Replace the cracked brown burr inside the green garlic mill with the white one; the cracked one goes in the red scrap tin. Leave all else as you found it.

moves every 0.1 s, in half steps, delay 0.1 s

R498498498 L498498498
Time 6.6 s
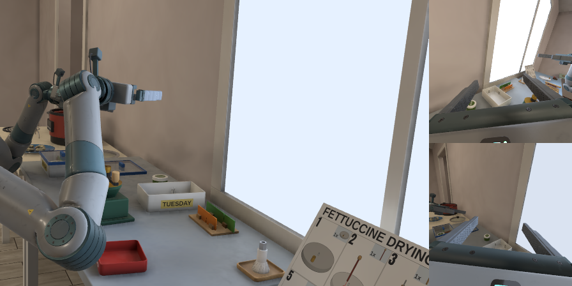C511 R447533573530507595595504469128e439591454 L403554664593507463467469411128e298621706

B496498500
B485494500
B470487500
B457482500
B449478500
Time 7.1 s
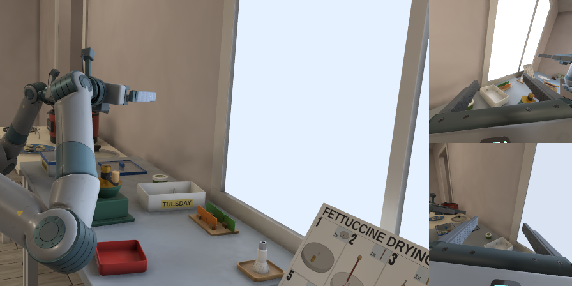C511 R441533568530507595595505469128e434591449 L397555659593507463467469411128e294621701

B447477500
B450479500
B458483500
B470488500
B485493500
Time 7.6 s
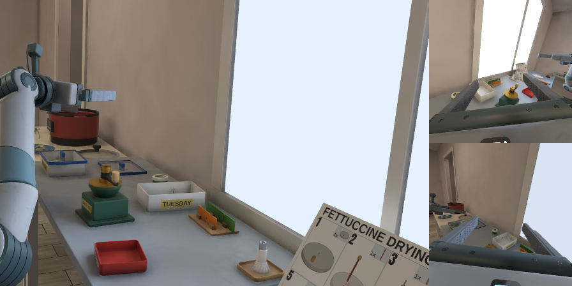C511 R420532547530507595595504469128e413591430 L376554639593507463467469411128e273621682

hold
hold
hold
hold
hold
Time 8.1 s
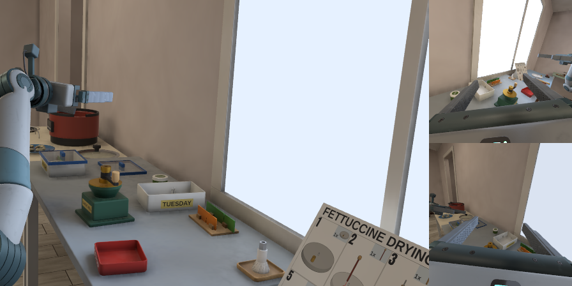C511 R419533547530507595595505469128e410591427 L376554638593507463467469411128e270621679

hold
hold
hold
hold
hold
L506498498502500504497
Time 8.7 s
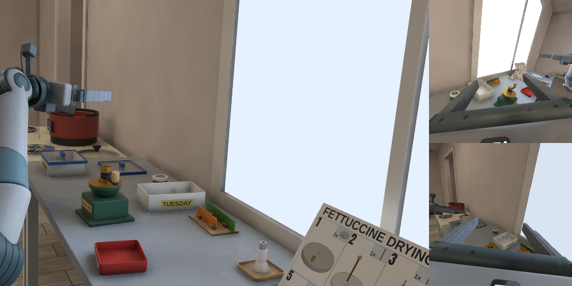C511 R419533546530507595595505469128e410591427 L375554638593507463467469411128e270621679

L516502497506502508487
L531506481509502516500
L537514463513504522487
L540516453515504527500
L536516453515504527500e532384549
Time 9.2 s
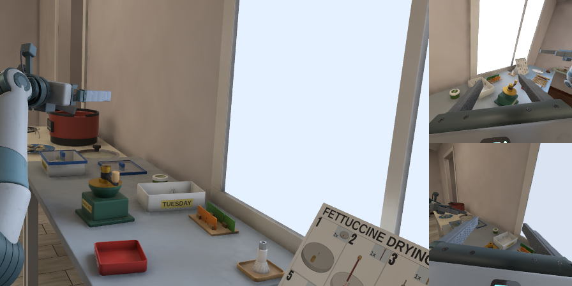C511 R419533546530507595595505469128e410591427 L380555635591516463468470410102e272611685

L533516459515504527488e555406536
L535516461515504527500e595440517
L539516461515504529500e638470499
L544516455517504531487e661474488
L548518452519506533500e665462478
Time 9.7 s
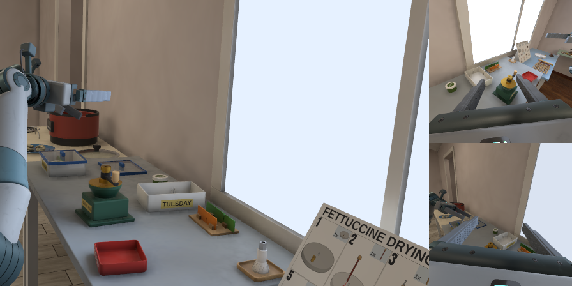C511 R418533546531507595595504469128e410591427 L388559626584539463471474408090e288594691

L552518446521506537488
L554520446523506539500
L554520446523506539487
L552520446523506539500e628422452
L552518448523506539500e608412456
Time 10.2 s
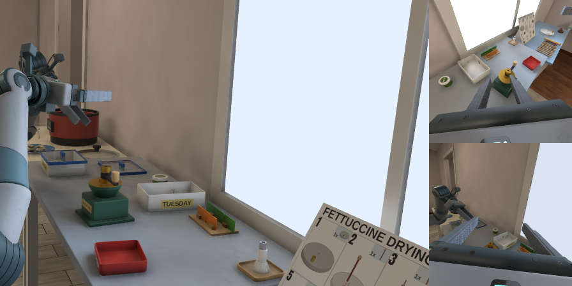C511 R419533546531507595595505469128e410591427 L400564615568565467473481406052e322582685

L550516450523506539500e587394459
Re500504500 L548518454521506537500e576394457
L543518457521506537500e572400448
L537518461521506537500e570414442
L533518465521506539500e568418436
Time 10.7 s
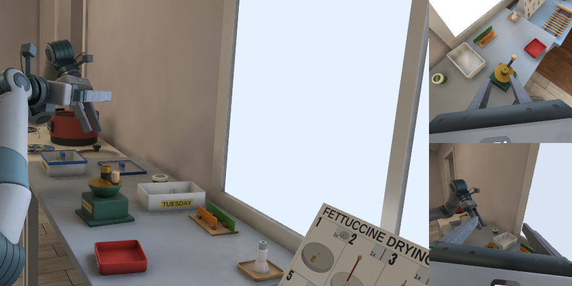C511 R419533546531507595595505469128e410591427 L411569604544587477473489404052e342561675

L531518467521506537500e564418430
L533522465521506537500e561416424
L535528465521506535500e557422420
L533542467519504533500e551432422
L525550475517504529500e542446429
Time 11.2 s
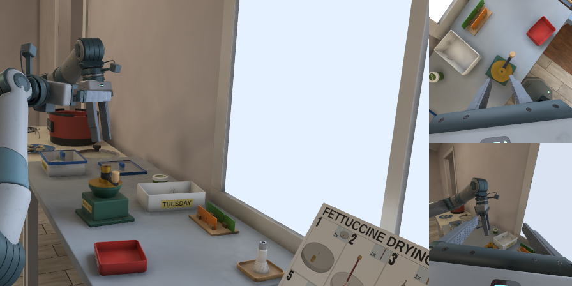C511 R419533546531507595595505469128e410591427 L419573597519598489471495404052e356542660

L512544488513502520500e528466451
L502530498510502512500e515482472
Le506494488
L496504502
hold
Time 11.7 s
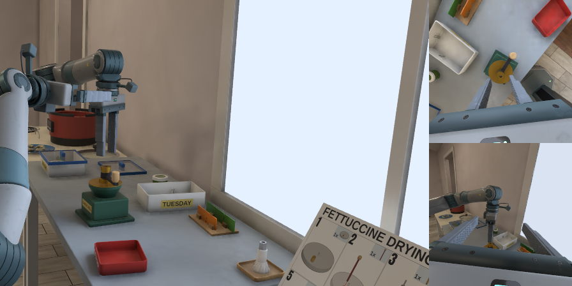C511 R419533546530507595595505469128e410590427 L423582593500600500469500405052e362534650

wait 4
L496496502
hold
hold
L496498502
hold
hold
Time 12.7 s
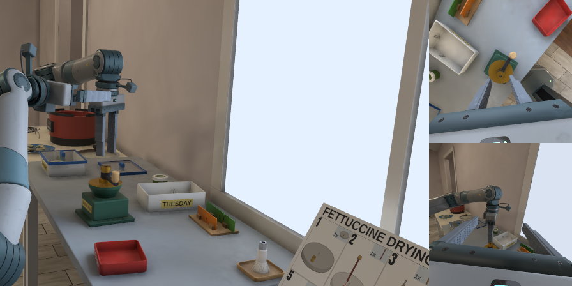C511 R419533546530507595595505469128e410591427 L423582594500600500469500405052e362534650

L496512500e498494500
L498526500e496490502
L498542500e498502504
L498550500e502518506
L498550500
